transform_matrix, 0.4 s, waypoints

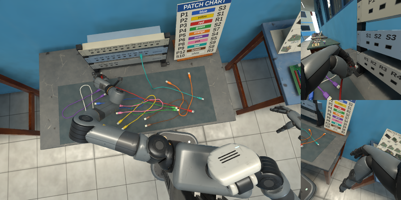R 309 -419 224, -7 29 -95, 98 18 -2, 96, tips 17 -13 122, 29 106 123, 6 107 125, -18 107 121. L 473 596 123, 63 24 -74, 0 -95 -31, 2, tips 19 -38 122, 24 -54 123, 6 -59 124, -14 -43 56. Base. Camera 126 240 1196, 21 3 -98, 12 -99 0
right matrix: -0.166 0.983 -0.071 0.309 0.939 0.180 0.293 -0.419 0.301 -0.018 -0.953 0.224; gripper: 0.096; thumb: 0.017 -0.013 0.122; index: 0.029 0.106 0.123; middle: 0.006 0.107 0.125; ring: -0.018 0.107 0.121
left matrix: 0.774 -0.002 0.633 0.473 -0.196 -0.952 0.236 0.596 0.602 -0.306 -0.737 0.123; gripper: 0.002; thumb: 0.019 -0.038 0.122; index: 0.024 -0.054 0.123; middle: 0.006 -0.059 0.124; ring: -0.014 -0.043 0.056
base: 0.000 0.000 0.000

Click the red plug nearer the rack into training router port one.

right matrix: -0.166 0.983 -0.072 0.310 0.939 0.180 0.294 -0.420 0.302 -0.018 -0.953 0.224; index: 0.029 0.106 0.124
left matrix: 0.771 -0.024 0.637 0.502 -0.212 -0.952 0.220 0.607 0.601 -0.304 -0.739 0.112; gripper: 0.000; thumb: 0.017 -0.050 0.117; index: 0.024 -0.052 0.122; middle: 0.006 -0.050 0.120; ring: -0.013 -0.042 0.057
